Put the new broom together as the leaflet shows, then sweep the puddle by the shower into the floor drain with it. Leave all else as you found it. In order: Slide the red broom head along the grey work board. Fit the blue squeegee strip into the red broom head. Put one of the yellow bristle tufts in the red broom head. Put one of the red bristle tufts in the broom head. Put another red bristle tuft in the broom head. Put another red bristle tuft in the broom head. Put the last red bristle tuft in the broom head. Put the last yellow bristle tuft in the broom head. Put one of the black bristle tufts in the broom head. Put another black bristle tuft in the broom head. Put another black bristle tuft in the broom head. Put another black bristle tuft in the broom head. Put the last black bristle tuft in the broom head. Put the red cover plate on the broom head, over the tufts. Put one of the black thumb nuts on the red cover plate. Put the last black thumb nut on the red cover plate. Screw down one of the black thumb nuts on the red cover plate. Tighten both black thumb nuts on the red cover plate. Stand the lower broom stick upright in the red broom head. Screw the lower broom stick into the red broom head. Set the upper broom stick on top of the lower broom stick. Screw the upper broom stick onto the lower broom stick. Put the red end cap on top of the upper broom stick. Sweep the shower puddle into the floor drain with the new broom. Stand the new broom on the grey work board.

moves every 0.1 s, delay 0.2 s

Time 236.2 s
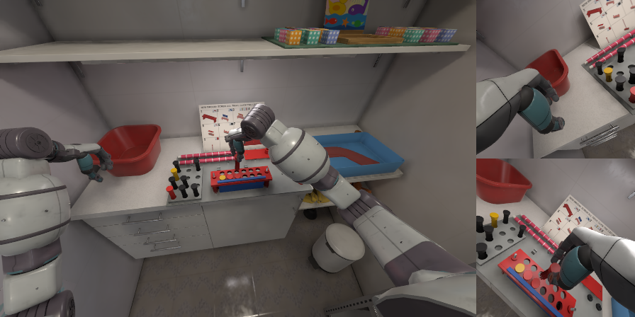C542 R502619383499600501464499593022t521534653i530577655m505575655e600619313 L367617357500600500513500401043t521474653i530411655m506410654e383640251 E492542

R506511498t501511498i499491497m501498499
hold
R499500501499500499500
hold
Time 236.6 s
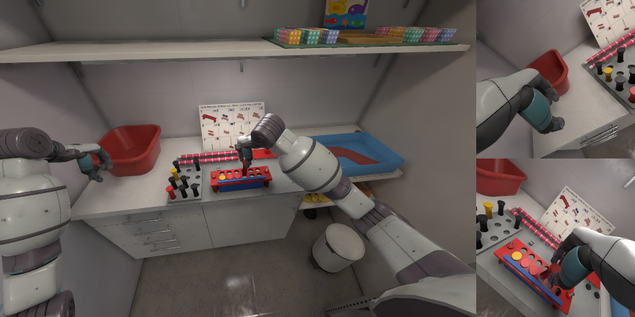C542 R508624380499600501466498594023t521533653i529577655m506575655e608621306 L367617357500600500513500401043t521474653i530411655m506410654e383640251 E492542

hold
R500505501498500498500
R500510503496500497500
R499515503
